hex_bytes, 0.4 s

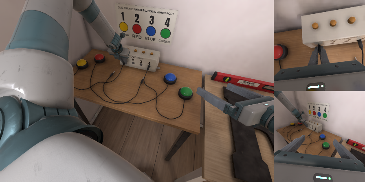R 289 359 309, -29 39 87, 96 12 26, 128. L -91 584 769, 15 88 45, 95 0 -32, 12. Base. Camera 640, 0 77 64, 100 0 0

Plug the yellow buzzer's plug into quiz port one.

8008008008008008000008018047FD800800800C7A800800800
